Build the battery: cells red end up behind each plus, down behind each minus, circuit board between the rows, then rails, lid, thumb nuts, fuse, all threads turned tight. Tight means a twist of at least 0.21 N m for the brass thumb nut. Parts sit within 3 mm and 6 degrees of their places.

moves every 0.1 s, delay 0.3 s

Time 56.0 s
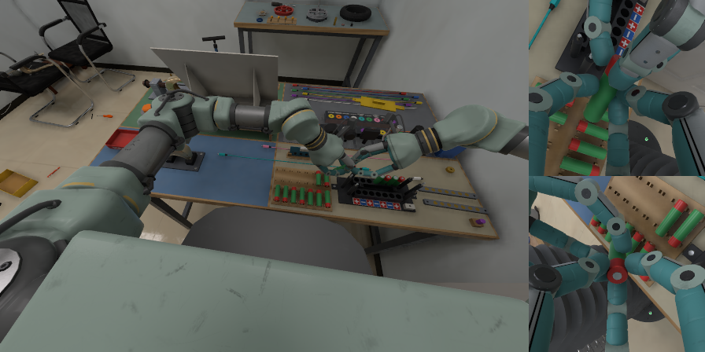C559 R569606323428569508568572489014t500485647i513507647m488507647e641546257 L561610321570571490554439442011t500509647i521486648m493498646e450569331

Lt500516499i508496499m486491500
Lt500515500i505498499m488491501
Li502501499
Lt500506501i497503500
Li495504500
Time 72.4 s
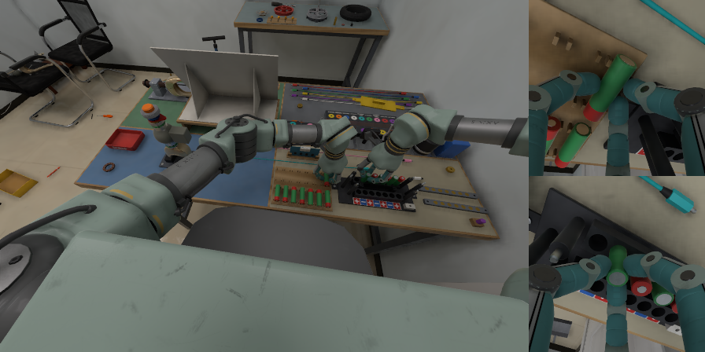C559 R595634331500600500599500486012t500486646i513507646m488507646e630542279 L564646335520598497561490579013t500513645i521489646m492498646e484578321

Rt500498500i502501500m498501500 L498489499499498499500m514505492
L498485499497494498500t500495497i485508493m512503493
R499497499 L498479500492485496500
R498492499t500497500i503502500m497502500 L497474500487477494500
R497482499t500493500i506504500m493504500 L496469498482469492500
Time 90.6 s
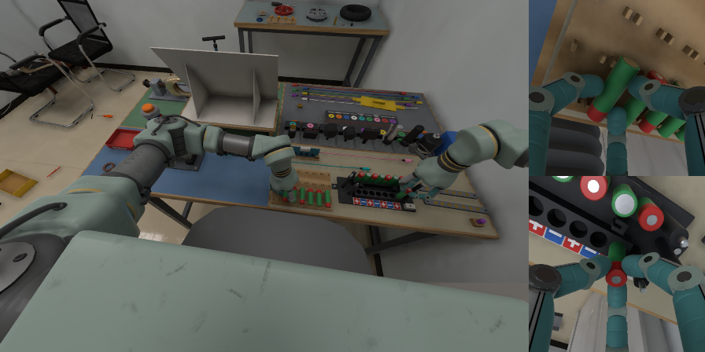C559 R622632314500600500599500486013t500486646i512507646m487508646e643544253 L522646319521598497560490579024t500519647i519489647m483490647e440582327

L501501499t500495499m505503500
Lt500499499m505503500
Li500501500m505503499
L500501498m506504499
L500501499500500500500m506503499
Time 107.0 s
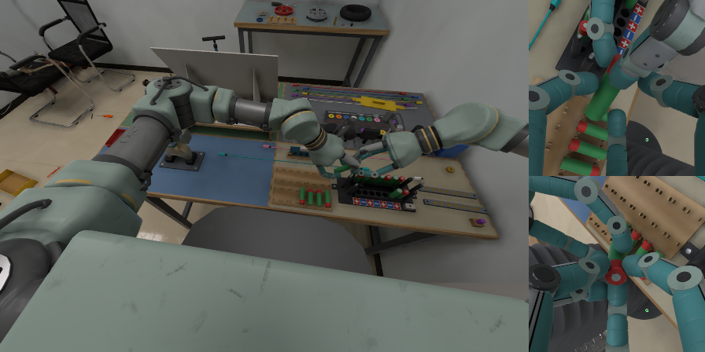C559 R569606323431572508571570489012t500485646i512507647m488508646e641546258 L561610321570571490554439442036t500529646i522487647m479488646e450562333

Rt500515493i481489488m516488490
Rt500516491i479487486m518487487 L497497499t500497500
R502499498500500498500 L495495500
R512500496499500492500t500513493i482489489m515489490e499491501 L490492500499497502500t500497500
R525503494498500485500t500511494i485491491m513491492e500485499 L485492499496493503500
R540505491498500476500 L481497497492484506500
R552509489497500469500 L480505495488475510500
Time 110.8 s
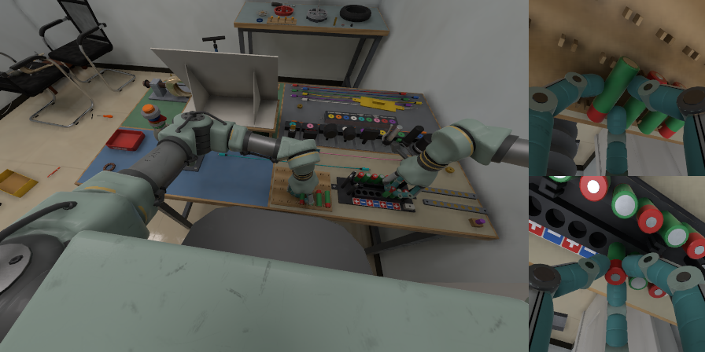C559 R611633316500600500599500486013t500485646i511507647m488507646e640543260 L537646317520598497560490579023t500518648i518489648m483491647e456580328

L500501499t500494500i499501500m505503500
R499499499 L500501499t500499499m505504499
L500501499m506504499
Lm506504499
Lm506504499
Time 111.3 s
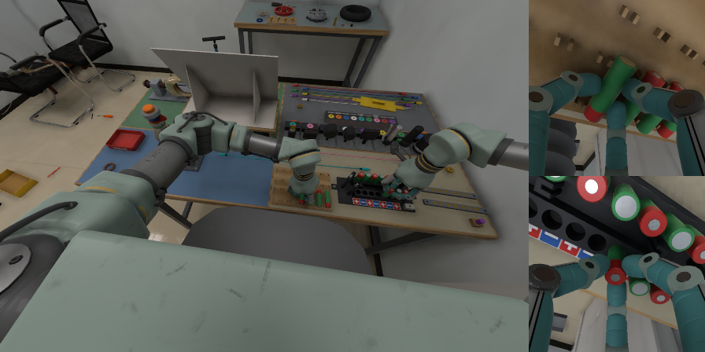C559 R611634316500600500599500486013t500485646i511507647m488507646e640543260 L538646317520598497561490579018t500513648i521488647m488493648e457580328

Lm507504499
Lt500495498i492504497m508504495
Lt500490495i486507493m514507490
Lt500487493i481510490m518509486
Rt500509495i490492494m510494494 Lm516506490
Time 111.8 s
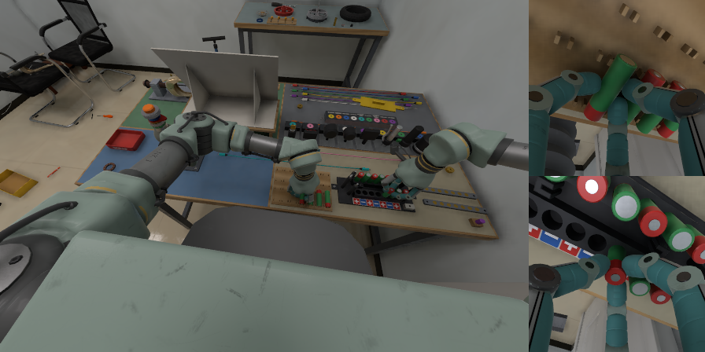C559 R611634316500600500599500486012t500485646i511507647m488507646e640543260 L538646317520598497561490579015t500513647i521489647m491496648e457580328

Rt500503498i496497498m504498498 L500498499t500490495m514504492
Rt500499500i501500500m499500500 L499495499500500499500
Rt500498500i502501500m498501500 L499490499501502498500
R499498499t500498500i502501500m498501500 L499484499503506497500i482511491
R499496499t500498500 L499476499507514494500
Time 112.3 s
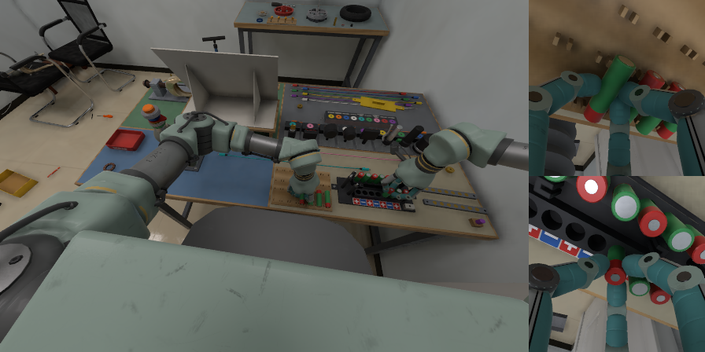C559 R611634316500600500599500486014t500484646i512507647m487507646e640543260 L538647317520598497561490579010t500510645i520488646m494500645e457580328

R498492499t500496500i504502500m497502500 L500469499511523491500
R496483499501500500500t500494500i507504500m494504500 L504466500515531488500i482513490m514503492
R493472500501500502500 L510465502518536486500
R485461502502500508500 L517467503519538485500
R475453504502500516500 L522468504519539484500
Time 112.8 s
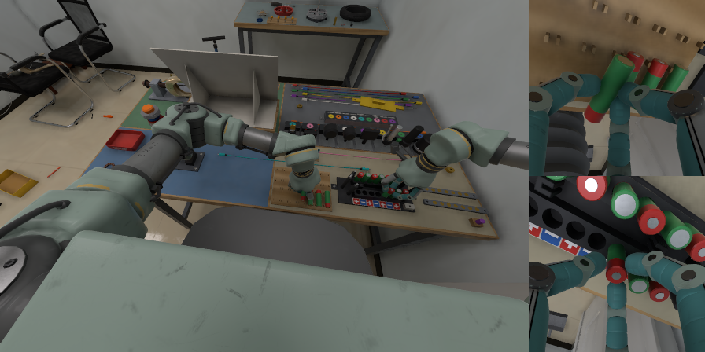C559 R611633316500600499599500486021t500480646i515509647m484509646e640543260 L539637317528596502574477563010t500510645i520488646m494500645e454575330

R465450505503500525500 L526470505519539484500i482512491m514502493
R458450506504500532500 L527470506519539484500
R454451507505500536500 L526470507519539484500
R453454507505500537500 L525471506519538485500i481513490m514502493e501484503
R456464507505500533500 L522474506517533486500i482510491m515506491e503484503
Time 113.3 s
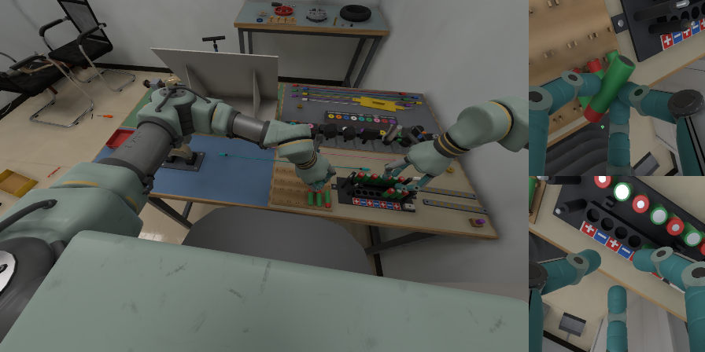C559 R600614318477597503596523486032t500476646i521512647m479512647e642539255 L549623319553585504585447501010t500510645i520488647m494499645e450566332

R460477506504500527500 L518479504513527489500e505488502
R467494504502500517500 L511486502508518493500e504493501
R473506503501500509500 L505492501505510496500i482511491
R482512501 L501497499
R488509499
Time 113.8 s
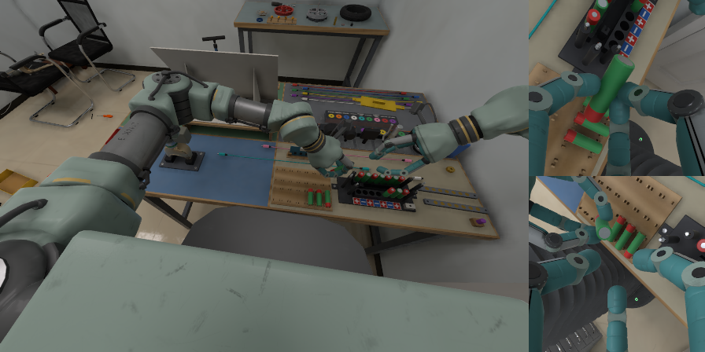C559 R578597322432573510572569490032t500476646i521512647m479512647e643543251 L561610322569572491556439445010t500509645i520488647m494499645e450558334

R494504499
hold
Lm515505491
hold
hold
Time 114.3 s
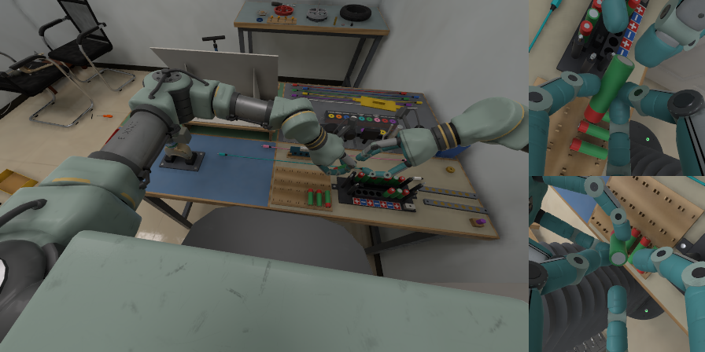C559 R573601322430571510570571490032t500476646i521512647m479512647e643545253 L561610322570571490554439442010t500509645i520488647m494499645e451558334

R496501499
R494504500499500500500 Li482512491
R490507501498499501500
R489508502497499501500t500504500i496498500m503498500
R489508502498499501500t500505500i495497500m504497500
R492506501498499501500
R495503499t500505500i495497500m504497500
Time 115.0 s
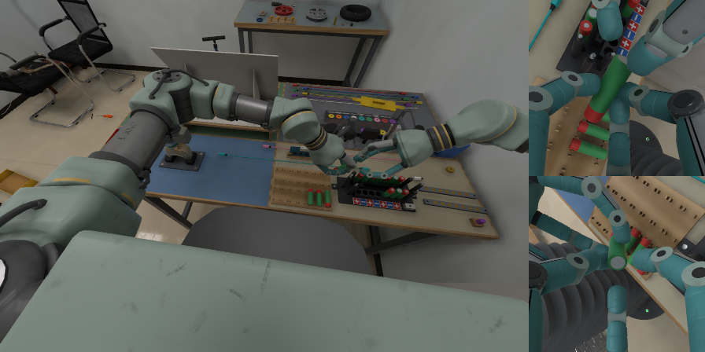C559 R571603323429570508569571489032t500476646i521512647m479512647e642546256 L561610322570571490554439442010t500509645i520488647m494499645e451558334

Rt500505500i495497500m504498500
Ri495497500m504498500
Rt500505500i497498499m504498500 Lm515504491
Rt500499500i499499499m504497500
Rt500501500i497498499m501500500 Lt500493496i487509493m512503493
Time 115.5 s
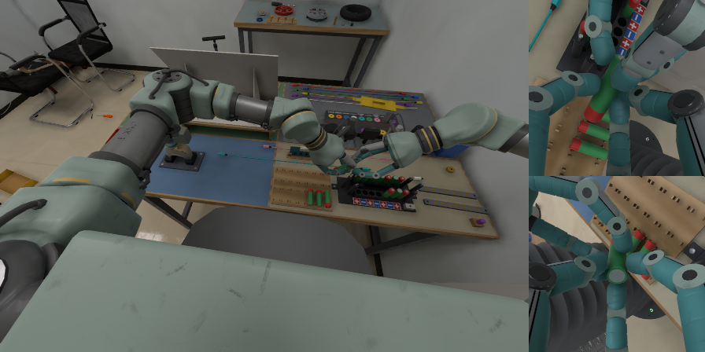C559 R569606323428569506569572488018t500484647i514508647m485509647e641547258 L561610322570571490554439442010t500510645i520488647m494499645e451558333

Rt500507497i489494495m508496496 Lt500498499i495503498m504501498
Rt500513494i483491491m513493492 Lt500501500i501500500m499500500
Ri483490490m514492491 Lt500502500i501499500m498499500
Ri484490491 Lt500503500i502498500m497498500
Ri485490491 Lt500504500i503498500m497497500
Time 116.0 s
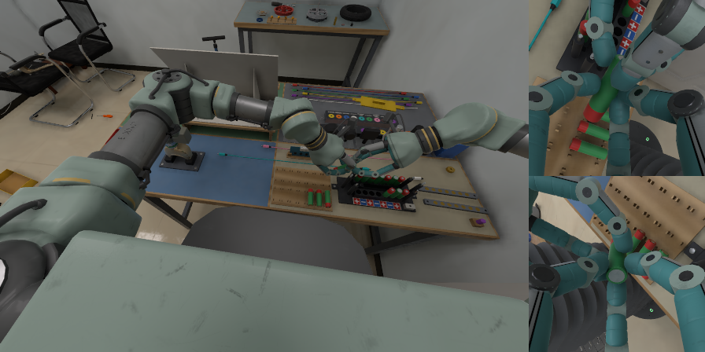C559 R569606323428569506569572488014t500485647i513508647m487507647e641547258 L561610322570571490554439442011t500510645i521488647m494499645e451558333

Lt500512501i506496500m486490501
Lt500512501i504498499m484488500
Lt500511501i500500499m488490501
Rt500512494i483490490m513492492 Lt500509502i496502500m496496501
Rt500514493i482489489m515491491 Li495503500
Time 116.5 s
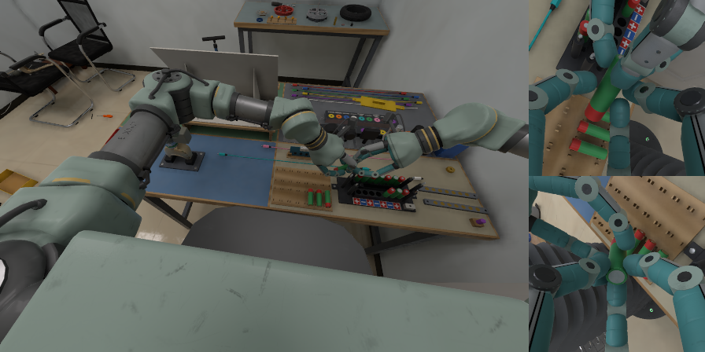C559 R569606323428570506569572488013t500485647i513507647m488507646e641547258 L561610322570571490554439442026t500518645i526485647m486494646e450558333

Rt500512494i484490490m513491493
Rt500514493i482489489m515490491 Lt500502501
Rt500515492i480488487m516489490
Rt500516491i479487486m517488488
Lt500501500
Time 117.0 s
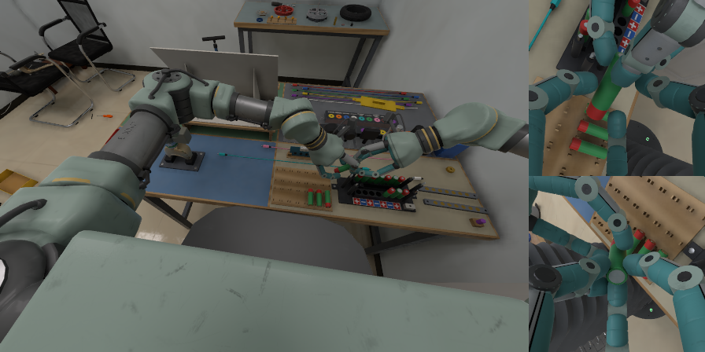C559 R569606323428570506569572489013t500485647i513507647m488507646e641547258 L561610322570571490554439442035t500526647i522487647m478488647e450558333

L499498499t500500501
R499499499500500499500 L497496499
R502499498500500497500 L494494500500499500500t500499500
R511501496500500491500t500514493i482488488m514490491 L489492500498496501500
R522503494499500483500t500511494i485490491m512492493e500485499 L485492499496492503500
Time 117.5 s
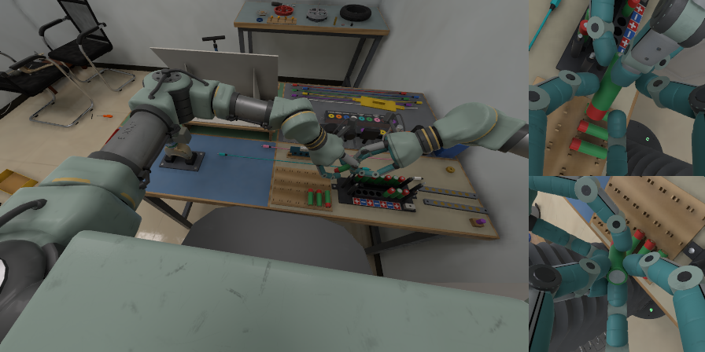C559 R569606323428570506569572489012t500486646i512507647m489507646e641547258 L561610322570571490554439442035t500526647i522487647m478488647e450558333

R536506491498500473500e499476500 L484497496491483507500t500499500
R546509489497500465500e497475504 L485505494487474510500t500499500
R552511489497500461500t500514493i483489490m514491492e495476507 L487513492484467513500
R553513489497500461500t500515492i481488488m516490490 L489517491482463514500
R546517491497500466500t500517492i480487487m518489489 L490518491481461515500
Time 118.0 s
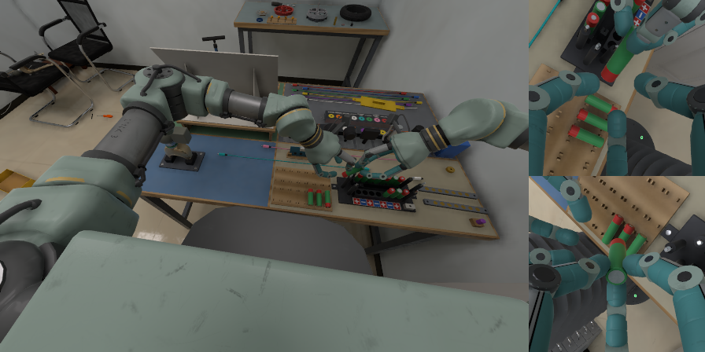C559 R579608321447585504584553488013t500485646i512507647m488507646e641540257 L556608322567574495565438455034t500525647i522487647m479488647e448556334

R537521492498500474500 L489518492481460516500
R523525495499500484500e498510509 L489518492481461516500
R514527496t500514493i483488489m515491491 L489519492481461516500
R507523497t500512494i486490491m512492493 L489520493481461515500
R503516498 L489520493482462515500
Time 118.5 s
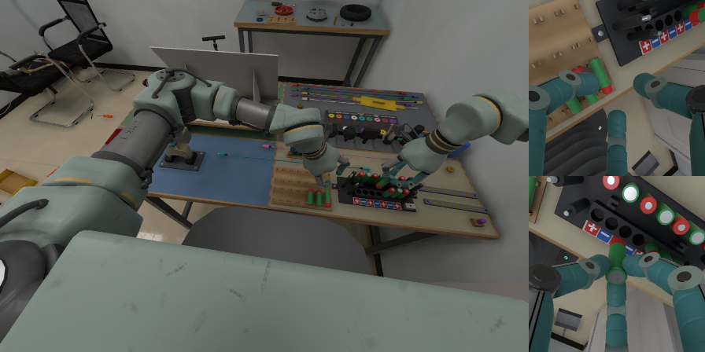C559 R600616317493600500599507486012t500485646i512507647m488507646e639534260 L551615319550586505586450511033t500524647i522487647m479488647e454558333

R500507499 L490523494485468513500
L492526495488476510500
L495529496493486505500
L497529498497493502500
L499522499
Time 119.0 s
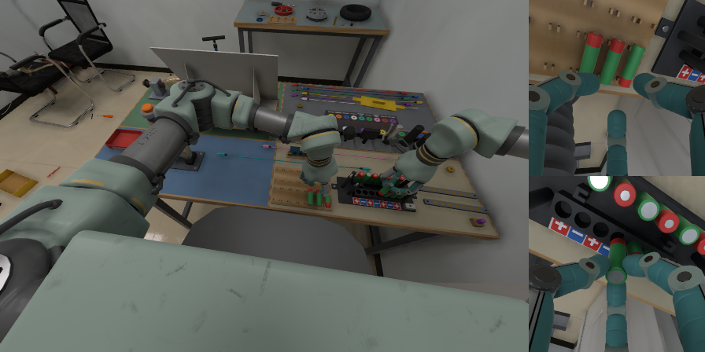C559 R605626316500600500599500486013t500485647i512507647m488507646e639539261 L545627316524597500567484573033t500524647i522487647m479488647e463565331

L499513499
L499505499500500500500
hold
hold
L499499499
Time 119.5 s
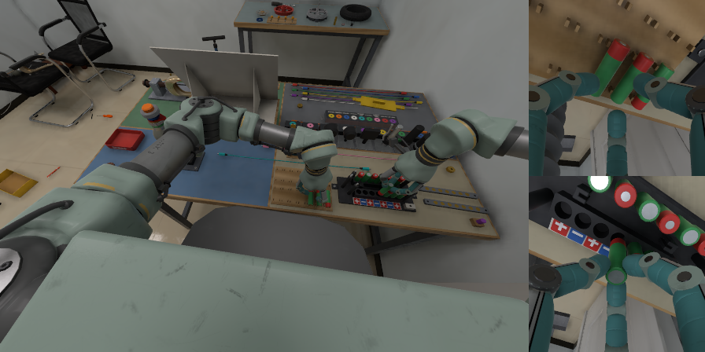C559 R605626316500600500599500486013t500485647i512507647m488507646e640539261 L545638315521598497560490580033t500524647i522487647m479488647e464571329

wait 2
R499500499 L499502499
R499502499 L499507500
R498504500 L499512500
R498505500 L499514500
R498506500 L499513500
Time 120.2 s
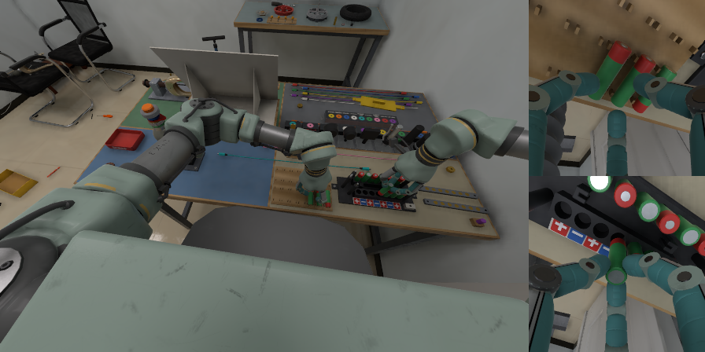C559 R605626316499600500599501486013t500485647i512507647m488507646e640540261 L545639315520598497560490580033t500524647i522487647m479488647e464572329

R499507499i487489491m512493493 L499511500t500495500i496502500m504502500
R499508499 L499507499t500494500i496503500
R500508499 L500504499i496503500m505503500
R500508499 L500502499t500494500i496503500m505503500
R500507499 L500501499t500494500i499500500m504503500
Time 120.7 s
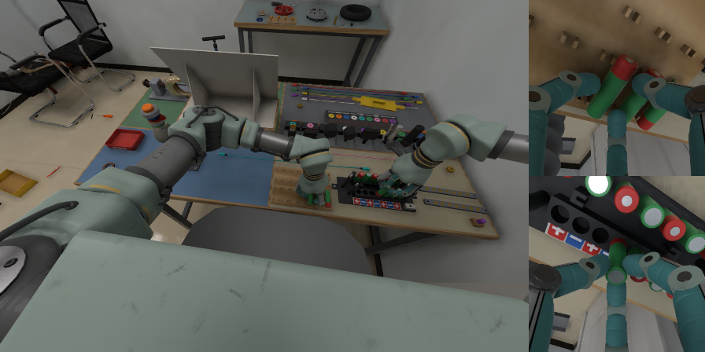C559 R605630316500600500599500486013t500485647i513507647m488507646e639541262 L545645316520598497560490580027t500521647i519489647m481489647e464576328

R499505500 L501501499t500494500m504503500
R499503500 Lt500493499i500500499m505503500
L501501499t500492499m505504500
Lt500493499m505504500
Rt500513493i485489491m512491493 L500501499t500493499i499501500m501502499
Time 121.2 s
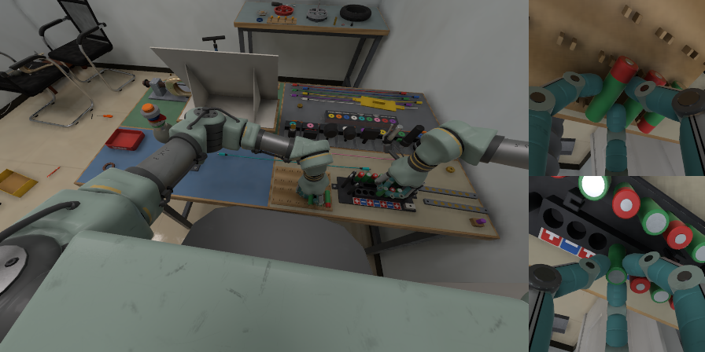C559 R605633317500600500599501486013t500485647i513507647m488507646e639543263 L545646316520598497560490580020t500515648i520488647m486491647e465576328

Ri486490492m511492494 L500501499t500492499i499500500
Lt500494497i495503498m506504497
Lt500490494i488507495m512508494
Lt500487491i482511492m517511490
Lt500487492i482511491
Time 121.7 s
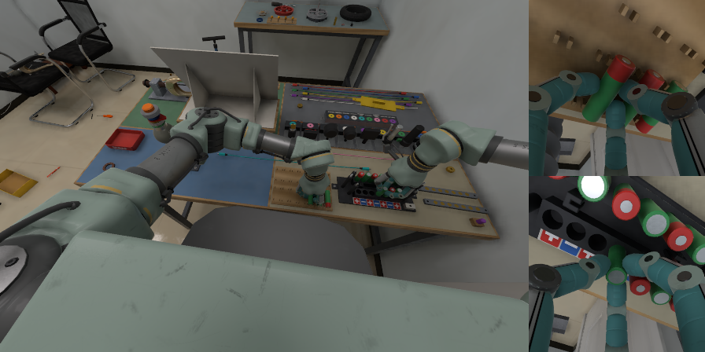C559 R605633317500600500599500486013t500485646i513507647m488507646e639543263 L546646316520598497560490579016t500510648i522487647m489492647e465576328

hold
Rt500509496i489492494m509494495 L499500499
Rt500503498i496497498m503498498 L499498499
Rt500499500i501500500m499500500 L499495499500501500500
Rt500498500i502501500m498501500 L500490499501503499500
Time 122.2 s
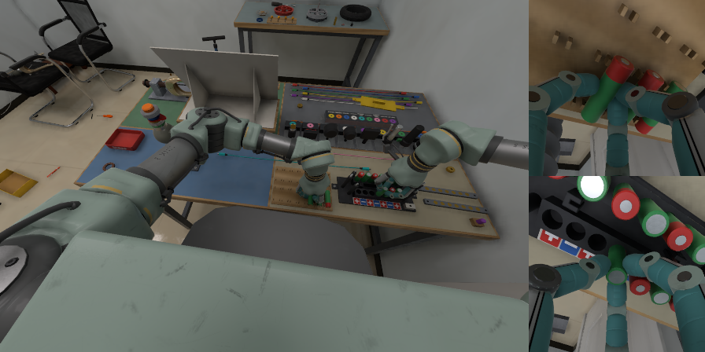C559 R605633317500600500599500486013t500485646i513507647m488507646e639543263 L546646316520598497560490580010t500507646i521487646m494497645e466576328

Rt500498500i502501500m498501500 L500485499503506497500
R499497499 L499478498507514494500
R498493499t500497500i503502500m497502500 L499472499511523491500
R496482499t500494500i507504499m494504500 L501467500516531488500
R493472500500500502500t500494500 L504467502518536486500
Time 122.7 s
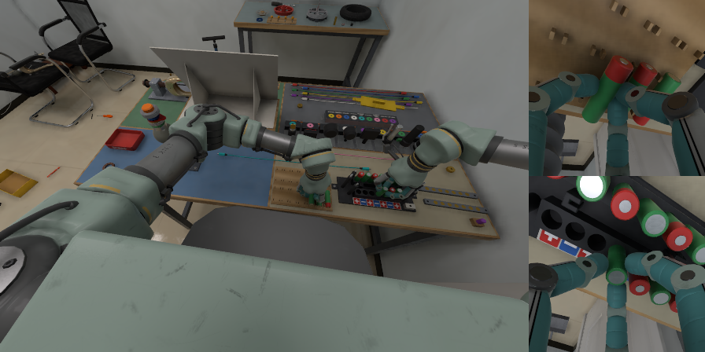C559 R605634316500600500599501486018t500482646i515508647m485508646e639543263 L546641315523597499565485574010t500507646i521487646m494498645e464574329

R486459502501500508500 L509467503519538484500
R478452503502500516500t500498500i502501500 L513468506519539484500
R470448504503500526500 L516468507519539484500
R465449505504500534500 L517469507519539485500
R463450506505500539500 L517469507519539485500
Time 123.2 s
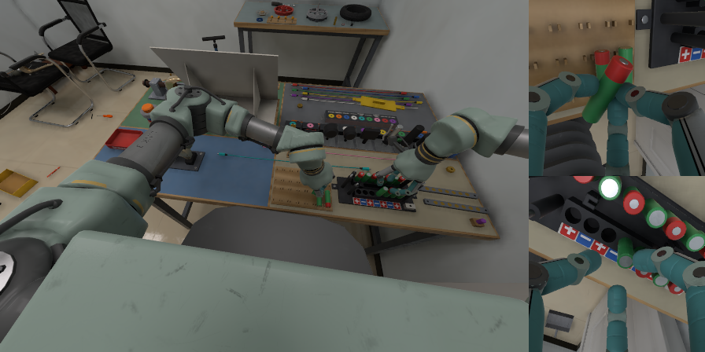C559 R600620317491600501599510486032t500476646i521512646m480512646e640539259 L550627317546589506586454522010t500507646i521487646m494498645e456564332

R462454507506500539500 L516470508519538485500
R463466507505501532500e502507494 L514473508516534486500
R466481505504501524500 L511478506513527488500
R471498503502500514500 L507486504509518492500
R477509501501500507500 L503492501505509496500
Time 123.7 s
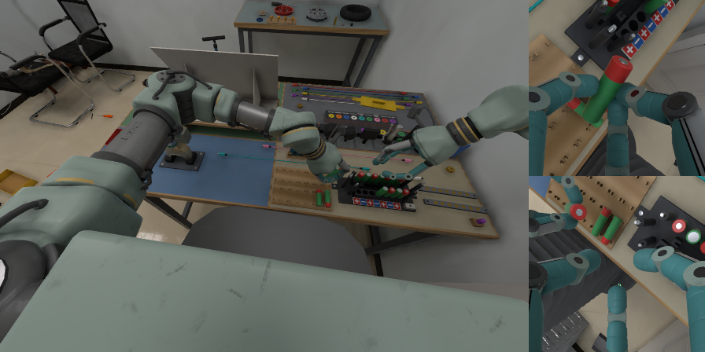C559 R583599321440579508579561489033t500476646i521512646m479512646e643542251 L559613321566575496566439457010t500507646i521487646m494498645e451557334

R485510501500500503500
R492507500
R496502499 Li483513492
hold
hold
